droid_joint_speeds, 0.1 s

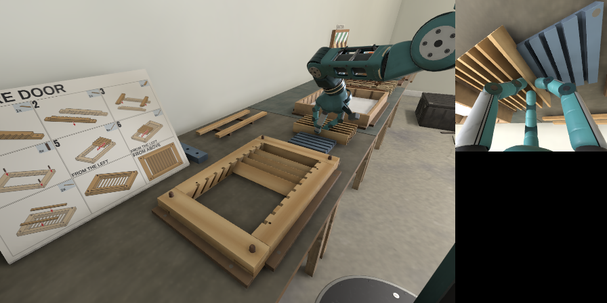R joints 51 15 69 -39 -93 -44, 272 -380 49, 9 -35 -93, 100 3 9, 17, tips 0 -17 153, 15 8 153, -15 8 153. Torso joints 835. Base. Camera 475 393 357, 15 -86 -48, -99 -16 -2

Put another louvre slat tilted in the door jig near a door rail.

[0.02, 0.02, -0.14, 0.00, 0.10, 0.06, 0.95, 0.000, 0.018, 0.000, -0.011, -0.006, 0.001, 0.010, -0.006, 0.001, 0.000, 0.000, 0.000, 0.00]
